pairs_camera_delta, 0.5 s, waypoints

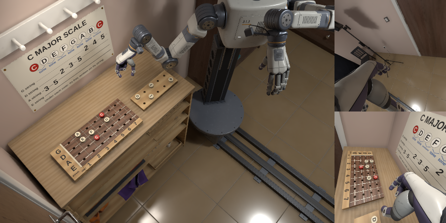R -206 -186 1458, 6 76 65, -99 13 -5, 29, tips 15 16 124, 15 78 125, 6 43 74, -10 40 66, -22 39 59. L 371 -120 1092, -1 51 86, -13 -86 50, 96, tips 15 12 123, 21 -106 124, 4 -106 125, -13 -107 122, -28 -104 102. Base. Camera 1400, 1 -51 -86

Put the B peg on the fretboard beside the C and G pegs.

R: position x=+38 y=-62 z=+43 rotation rx=-1.6 ry=-1.9 rz=-3.1 grip=+1 thumb thumb_x=+0 thumb_y=+0 thumb_z=+0 index index_x=+0 index_y=+1 index_z=+0 middle middle_x=+0 middle_y=+0 middle_z=+0 ring ring_x=+0 ring_y=+0 ring_z=+0 little little_x=+0 little_y=+0 little_z=+0 | L: position x=+1 y=+2 z=+0 rotation rx=+0.0 ry=+0.0 rz=+0.0 | base forward=+0 left=+0 turn_left=+0.0
